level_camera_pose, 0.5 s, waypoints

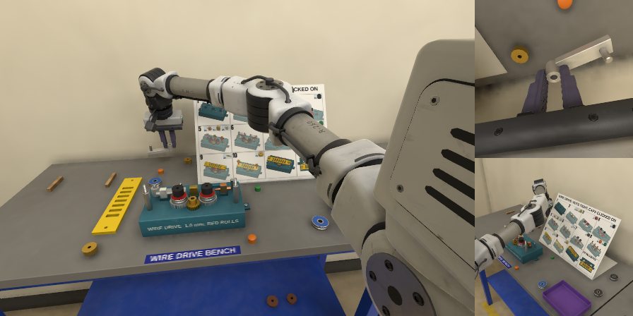R -238 331 727, -3 96 27, -99 0 -10, 18. Base. Camera 412, -1 47 88, 100 1 0
R440583432497596527401500490018 B500500500

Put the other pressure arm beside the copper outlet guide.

R448572419498596527400500493000
